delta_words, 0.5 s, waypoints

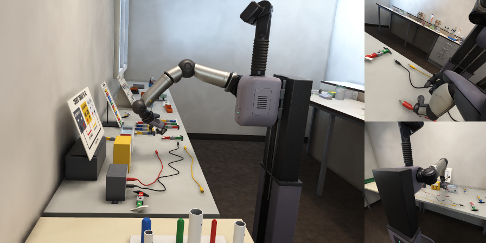R -97 460 1652, -6 90 42, 99 0 13, 12, tips 14 22 90, 14 57 91, 5 37 62, -8 34 55. Base. Camera 568, 1 23 97, 100 -6 0

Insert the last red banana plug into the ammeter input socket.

R left 2 down 76 near 6 ccw 4 open 1t500500500i500500500m500500500r500500500 B500500500
